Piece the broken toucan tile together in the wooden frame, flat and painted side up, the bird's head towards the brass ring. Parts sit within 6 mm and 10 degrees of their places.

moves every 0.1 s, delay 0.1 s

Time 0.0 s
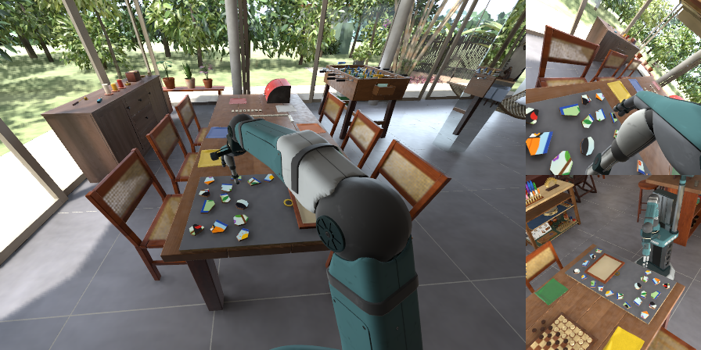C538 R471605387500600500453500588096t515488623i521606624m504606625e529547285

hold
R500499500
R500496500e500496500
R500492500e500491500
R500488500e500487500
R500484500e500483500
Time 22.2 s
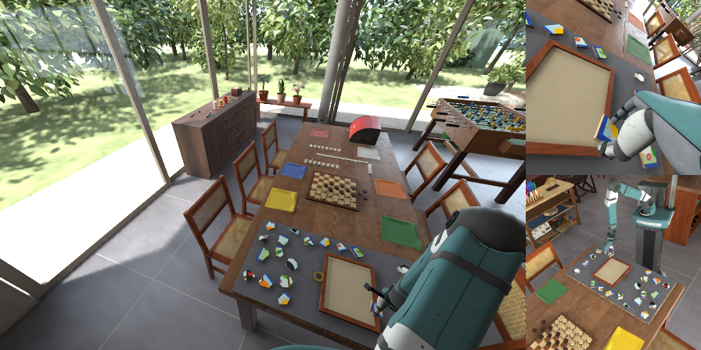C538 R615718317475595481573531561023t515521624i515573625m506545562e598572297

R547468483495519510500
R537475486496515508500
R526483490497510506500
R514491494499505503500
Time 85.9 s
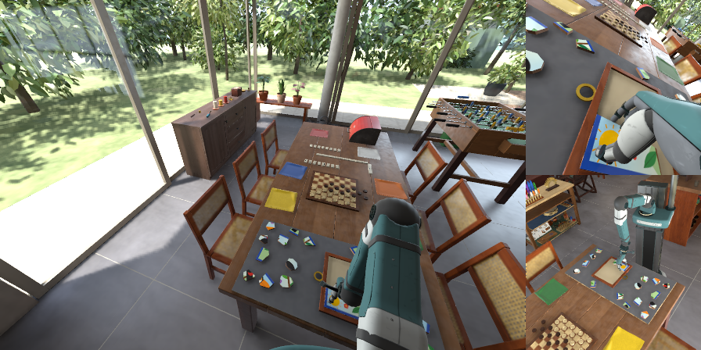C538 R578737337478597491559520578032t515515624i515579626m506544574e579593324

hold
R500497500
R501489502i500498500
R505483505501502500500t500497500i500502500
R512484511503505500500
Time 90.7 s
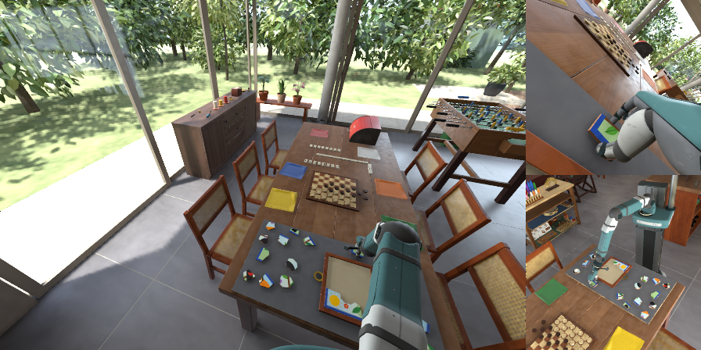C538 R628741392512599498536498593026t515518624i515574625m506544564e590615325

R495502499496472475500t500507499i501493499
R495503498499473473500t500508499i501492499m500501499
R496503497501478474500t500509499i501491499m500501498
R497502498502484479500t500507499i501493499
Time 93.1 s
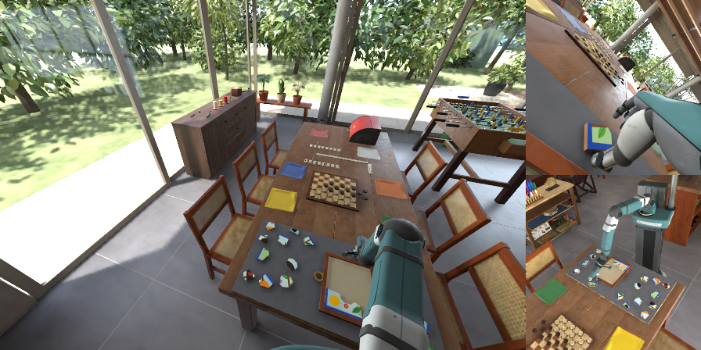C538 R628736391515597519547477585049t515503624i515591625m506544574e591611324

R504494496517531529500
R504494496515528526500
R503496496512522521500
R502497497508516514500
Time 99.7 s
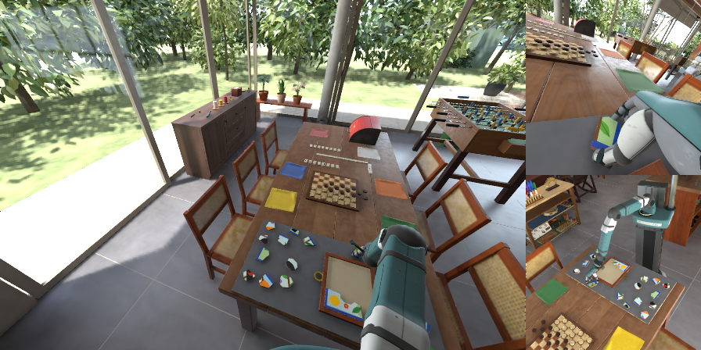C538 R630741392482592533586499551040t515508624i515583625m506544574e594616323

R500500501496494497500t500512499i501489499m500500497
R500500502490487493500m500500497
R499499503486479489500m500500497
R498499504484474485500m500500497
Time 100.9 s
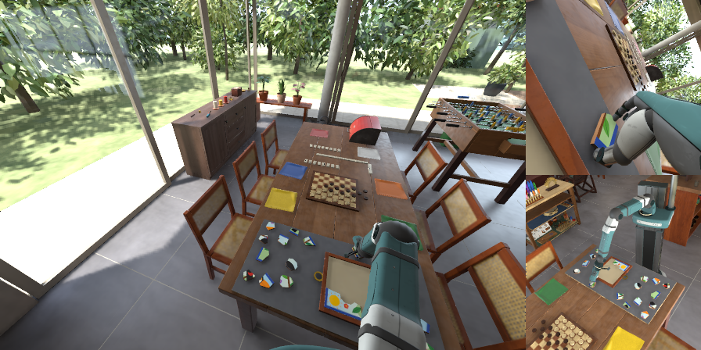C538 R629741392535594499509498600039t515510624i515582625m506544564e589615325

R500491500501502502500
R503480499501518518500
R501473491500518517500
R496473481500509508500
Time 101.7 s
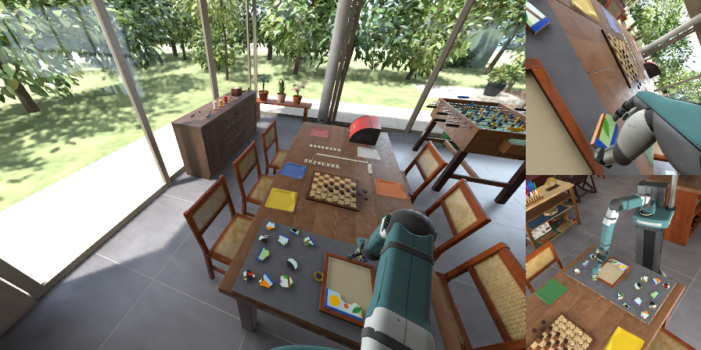C538 R625730379528596495519500598039t515510624i515582625m506545563e590598321

R488500449498505502500
R489500449498505502500
R489500449498505502500
R489500449498506502500
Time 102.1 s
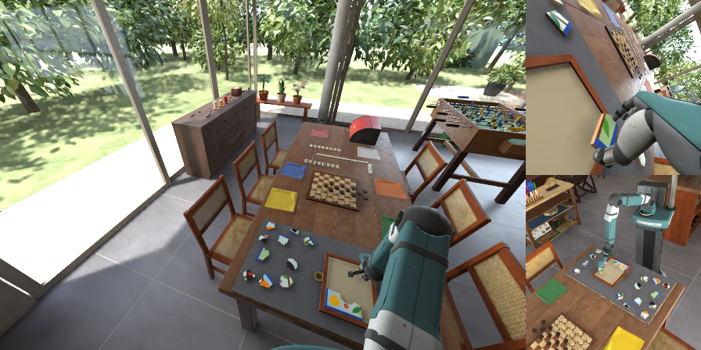C538 R620730357525596491525502597039t515510624i515582625m506545563e592592317

R488500449498506502500
R489501449498506502500
R490501452498507502500
R491501456498507502500
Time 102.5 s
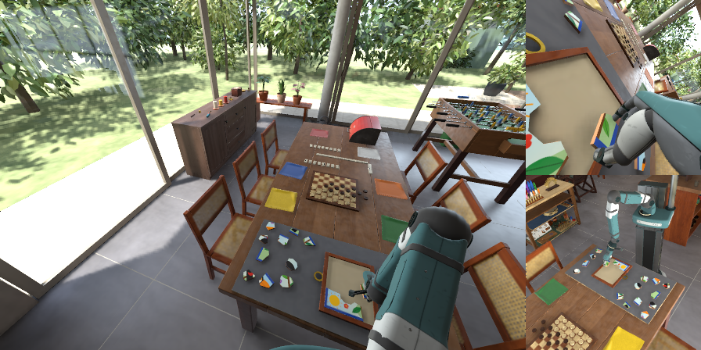C538 R615730336521597487533505594039t515510624i515582625m506545563e596588312

R493508465499506502500
R495514476499504501500
R498512487
hold
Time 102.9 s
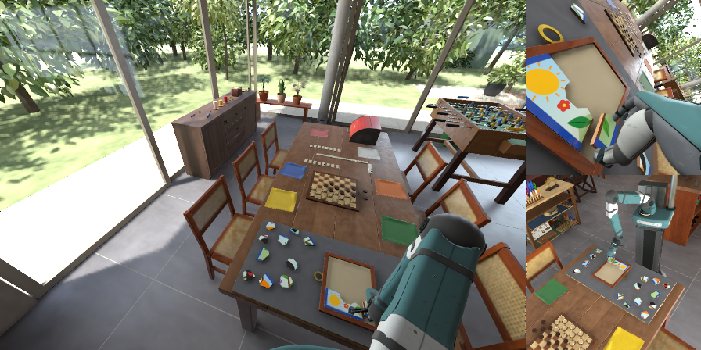C538 R611733321517597484541507591039t515510624i515582625m506545563e601591310

hold
hold
hold
hold
hold
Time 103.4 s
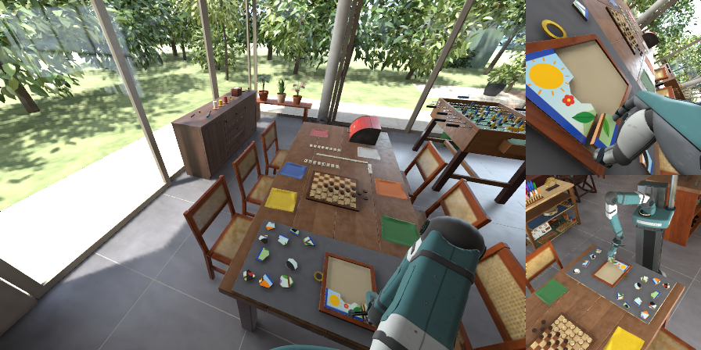C538 R611734320518597484541508591039t515510624i515582625m506545563e602593310

hold
R501502501
R502505502500499500500
R501507501
R500508500t500508500i501492500
R500507500500500500500t500503500i500497500
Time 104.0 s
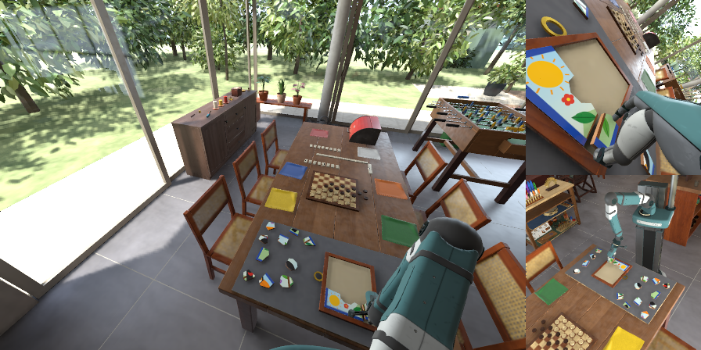C538 R611736320518597484541508591039t515510624i515582625m506545563e602594310

R500505500t500499500i500501500
Rt500497500i500503500
Rt500495500i500505500
Rt500493500i500508500m500499505
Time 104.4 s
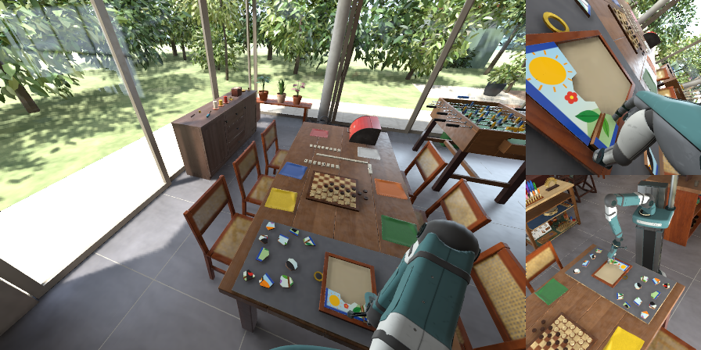C538 R611738320518597484541508591042t515508624i515584626m506545563e603597311

R500499500499499500500t500496500i500505500m500498507
R502497499493496503500m500498507
R504495498488493505500m500500506
R503495496491495504500m500501504
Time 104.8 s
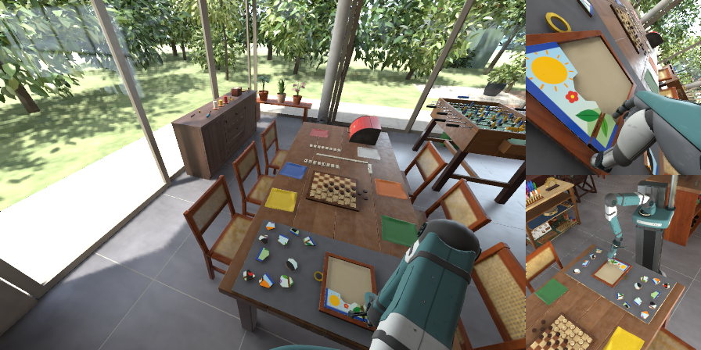C538 R612738320517597480538512592050t515502624i515591626m506543569e602595310

R500498495m500501503
R498500495
R498500497
R498500498
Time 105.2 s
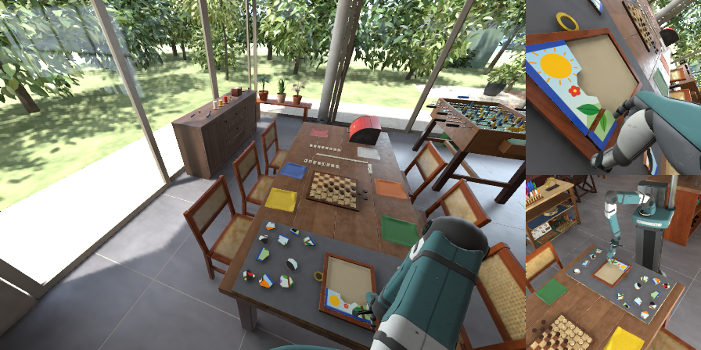C538 R612737318515595473534521592050t515502624i515591626m506544574e602592309

R499500499
hold
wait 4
R499500499
hold
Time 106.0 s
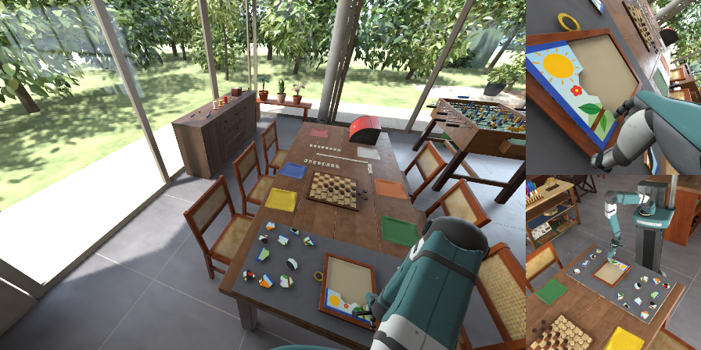C538 R611737318515595473534521592050t515502624i515591626m506544574e602592309

hold
hold
R501491501
R503482503500501500500
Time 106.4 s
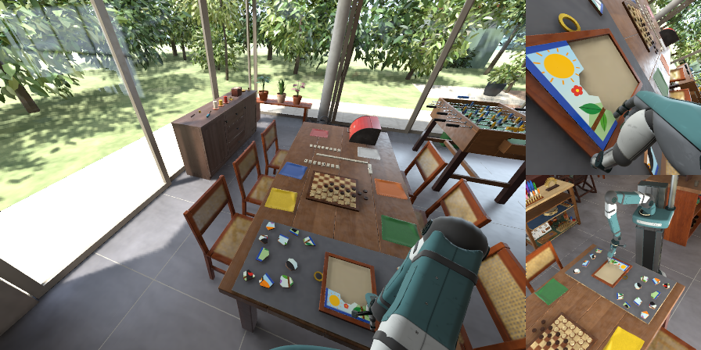C538 R611736317515595473534521592051t515502624i515592625m506544574e602592309

R509483501503507501500
R517490497507516501500
R526496493511525502500
R533499490515532503500
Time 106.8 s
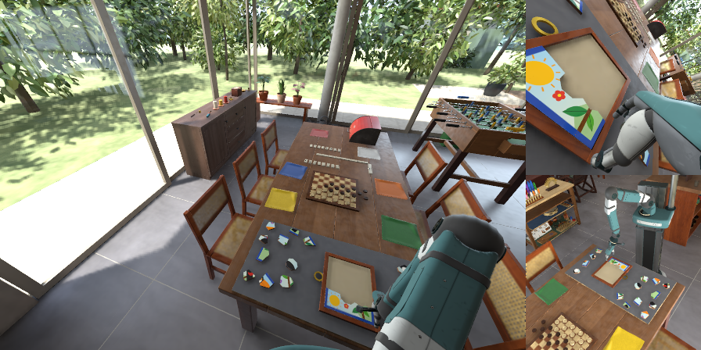C538 R616730317509597478548515587050t515502624i515591626m506544574e602586305

R535500489517534503500
R536500488518534503500
R535500488519533503500
R534500487520532502500
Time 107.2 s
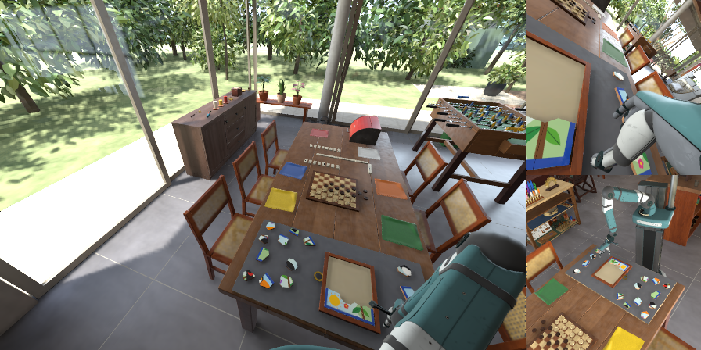C538 R630731314498600501583501555050t515502624i515591626m506544574e611589297

R534500487521531502500
R534501487521530502500
R534501487521528501500
R532502487522527501500
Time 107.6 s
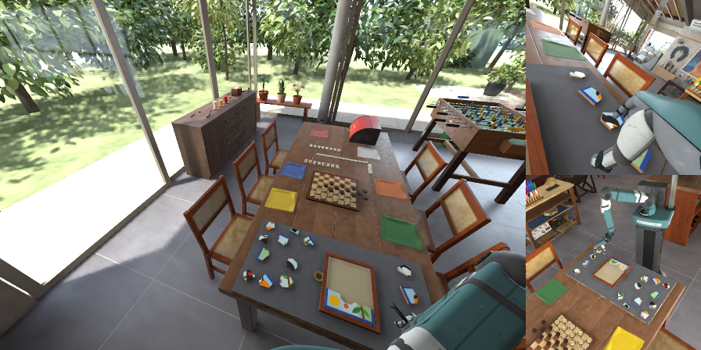C538 R644731311502595531599494512050t515502624i515591626m506544574e618595290

R530502488521524500500
R527502489520521500500
R521505491516516500500
R515507494511511500500
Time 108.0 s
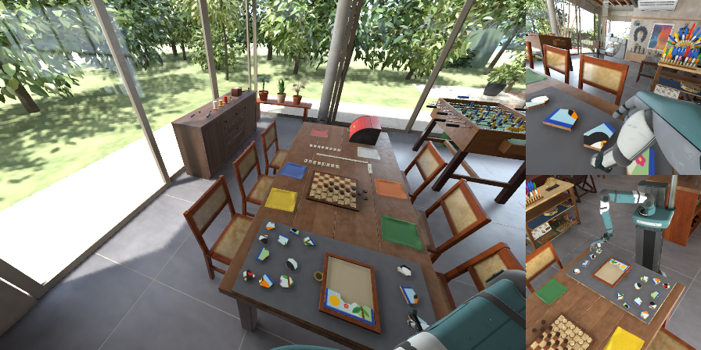C538 R657731307516582555597497477050t515502624i515591626m506544574e623602284

R508505496506506500500
R503502498
hold
hold
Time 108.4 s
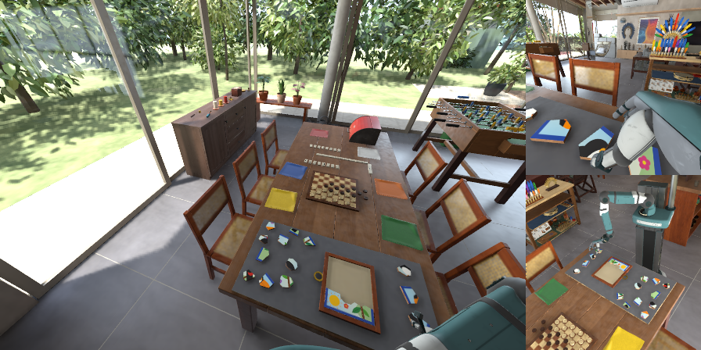C538 R660733306520577560595499469050t515502624i515591626m506544574e625606283

R502509507499498500500
R504518513499497500500
R503520511500498500500
R501515504t500504500i500497500
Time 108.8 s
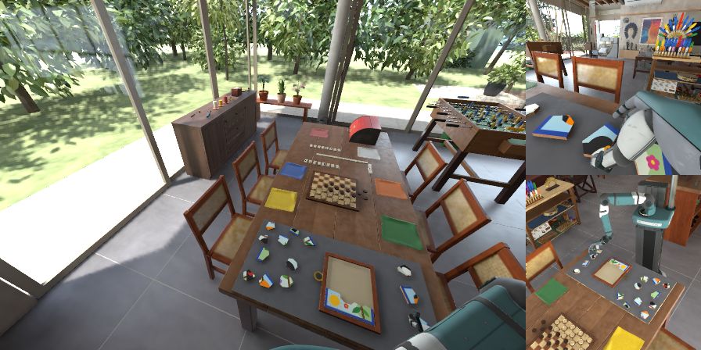C538 R661737310519578560596499472050t515502624i515591626m506544574e625610284

R501510500t500505500
R500507499t500505500i500497500
Rt500505500i500496500
Rt500505500i500496500
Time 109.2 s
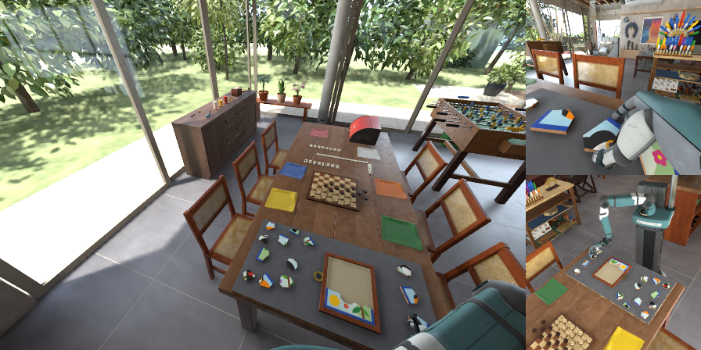C538 R661741310519577560596499472044t515507624i515588626m506544574e625615285

Rt500505500i500496500
Rt500499500i500501500
Rt500503500i500497500
Rt500507500i501492500m500500497
Rt500511500i501489500
R500500500498499500500m500500497
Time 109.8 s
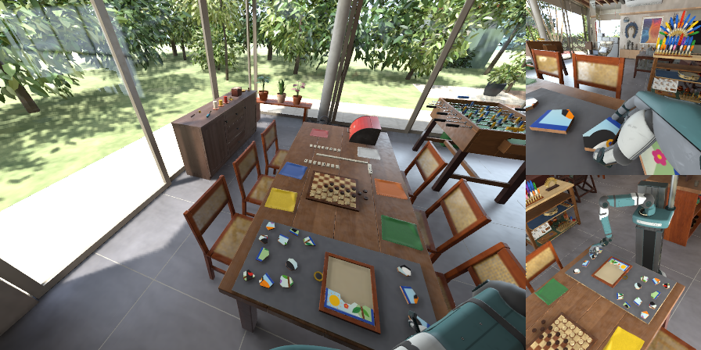C538 R661741310519577560596499472039t515510624i515584626m506544572e625615285

R501499501492494502500t500512499i500490499m500500497
R502499502484488503500m500500497
R503498504476480503500i501490499m500500497
R503498505472474502500m500500497
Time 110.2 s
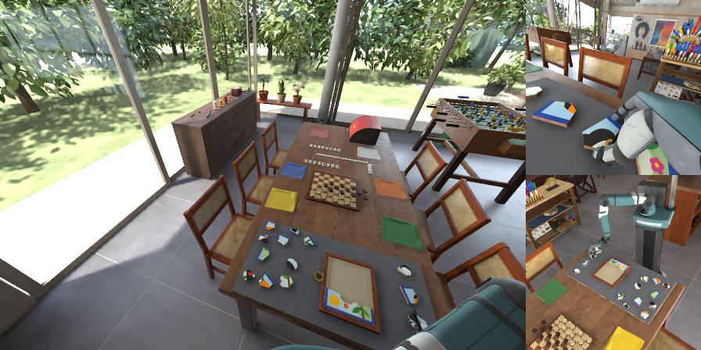C538 R661741310510587549599498484038t517511624i515584625m506544569e625611285

R502498505472471500500
R500499505474469497500t497510499m500500497
R499499505476468494500
R498500505477467491500
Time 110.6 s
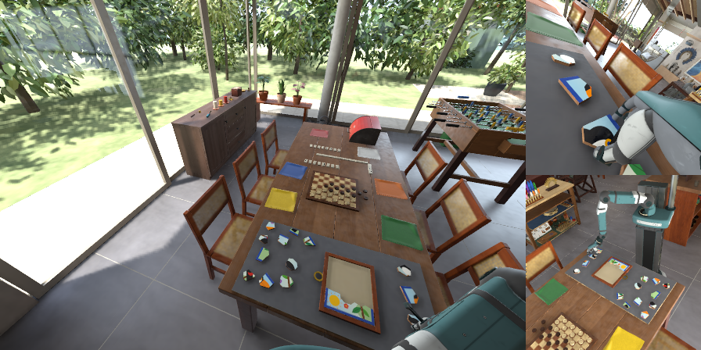C538 R662741311499599513596498528037t516512624i515584625m506544565e623604286

R498500504478466488500m500501498
R497500504480468487500
R497501503484473487500
R497501502488479488500t500507500i500492500
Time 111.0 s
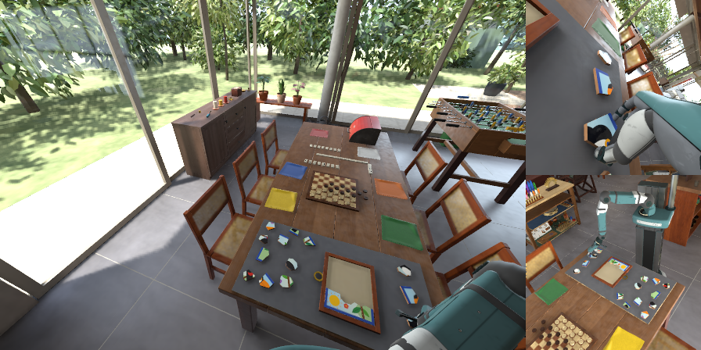C538 R661741311517597485573498569037t515512624i515583625m506545563e621603289

R498501501493488493500t500502500i500497500
Rt500499500i500501500
Rt500497500i500503500
R499500500500500500500t500495500i500505500
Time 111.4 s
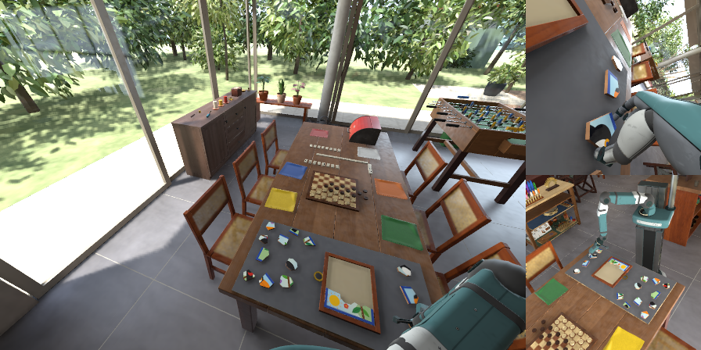C538 R661741311528594480561499579039t515511624i515585625m506545563e620604291

Rt500491500i500507500m500499505
Rt500494500i500504500m500498507
Rm500498508
Rm500500506
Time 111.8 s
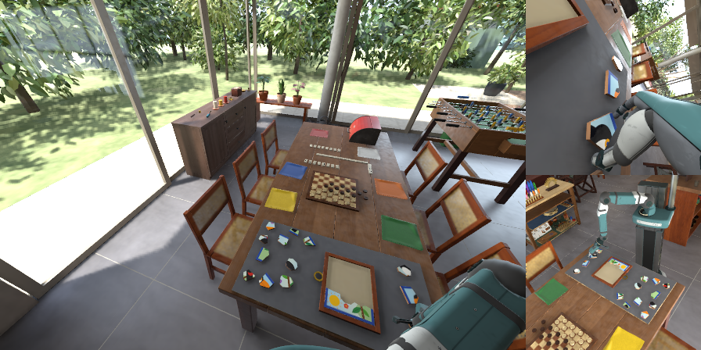C538 R661741311528594480561499579049t515503624i515591625m506543568e620604291

R500499500m500501504
R500496500t500496500i500504500
R500489500501501500500
R500483500503504502500m500500501
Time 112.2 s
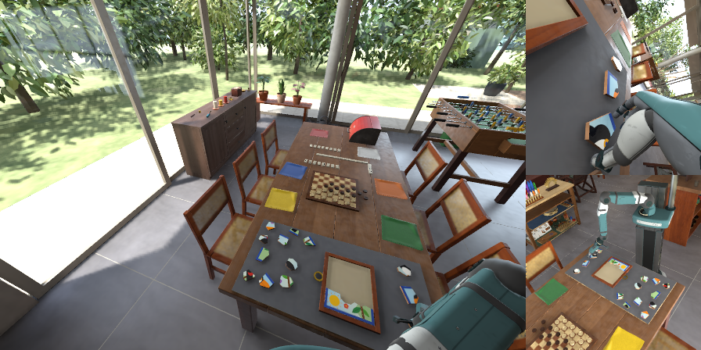C538 R661740311528594480561499579052t515501624i515593625m506544573e620603291

R500487500507510505500
R500494499510515507500
R500498499514521510500
R500498499517525511500
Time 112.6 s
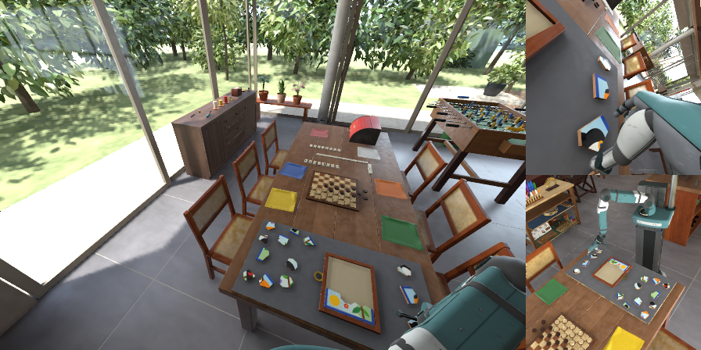C538 R661736311517598487574496567055t515499624i515594625m506543574e619598289

R500494498517525511500
R499491497515523510500
R499492498512519508500
R499495499509513506500
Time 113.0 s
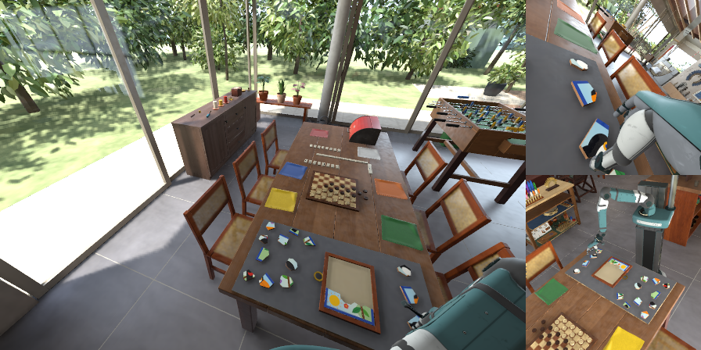C538 R660733311501600508593496536055t515499624i515594625m506543574e620596287

R500497500504507503500
hold
hold
hold
R499509503499498499500
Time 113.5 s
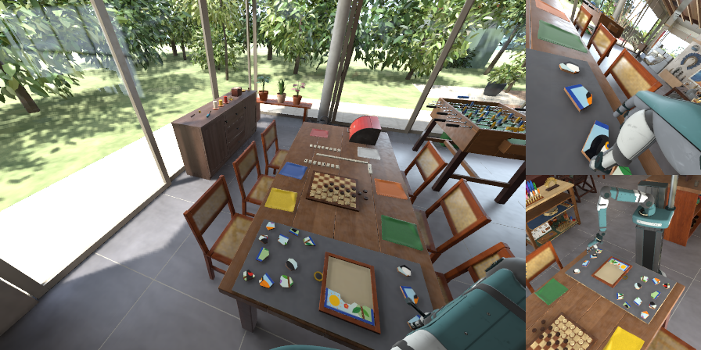C538 R659732312498599513596498527055t515499624i515594625m506543574e620594286

R498518506499496499500
R498519505
R499515502499499500500t500501500i500499500
R499511499t501505501i501495501m500500499
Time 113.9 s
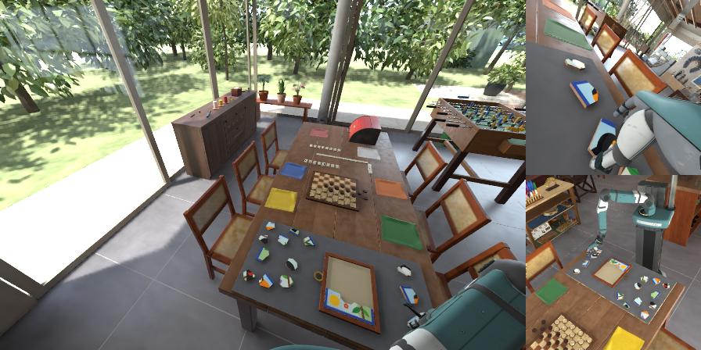C538 R659738313498599512595498530055t515499624i515594625m506543574e620600288

R500507499500500500500t500504500i500495500m500500501
R500504500t500504500i500496500m500500501
Ri500497500
Rt500503500i500496500
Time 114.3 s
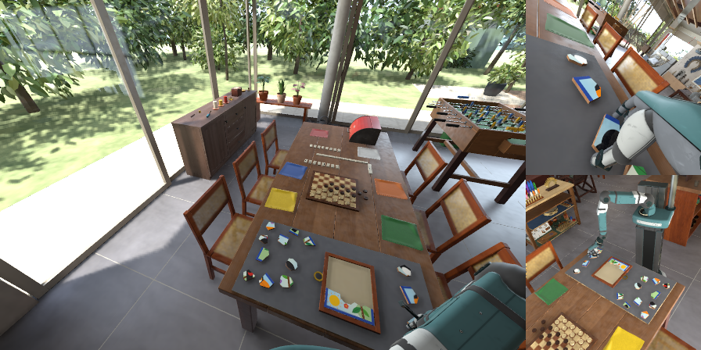C538 R659741313498599512595498531048t515504625i515589626m506543575e621603288

Rt500504500m500500499
Rt500501500i501500500
Rt500505500i500497500m500500498
Rt501509500i501492500m500500497
R500500500499499500500t501510500i500490500m500500497
